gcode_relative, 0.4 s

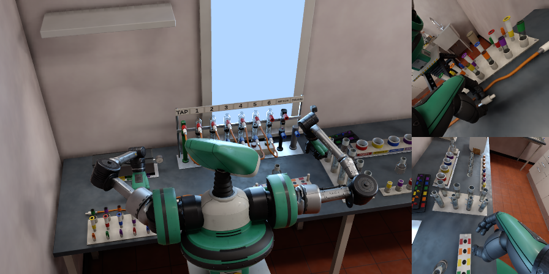R 397 -457 236, 35 19 -92, -36 -88 -32, 29, tips 15 25 124, 23 69 125, 7 69 125, -10 40 66, -22 39 59. L 465 311 20, -1 1 -100, 100 -2 -1, 16, tips 15 -32 123, 23 -63 125, 6 -64 124, -10 -40 65, -21 -39 59. Base. Camera -1020 227 1520, 78 -12 -62, -17 -99 -2

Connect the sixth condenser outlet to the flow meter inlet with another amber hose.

T1 G91 G1 X0.0 Y0.0 Z0.0 A0.0 B0.0 C0.0 S28.8
T2 G91 G1 X0.1 Y-0.2 Z-7.3 A0.0 B0.1 C-0.5 S21.3
T2 M100 (thumb) -1.1 11.3 3.5
T2 M100 (index) 1.3 -6.8 2.3
T2 M100 (middle) 0.3 -3.8 2.3
T2 M100 (ring) 0.2 1.0 3.0
T2 M100 (little) 0.5 0.1 3.2
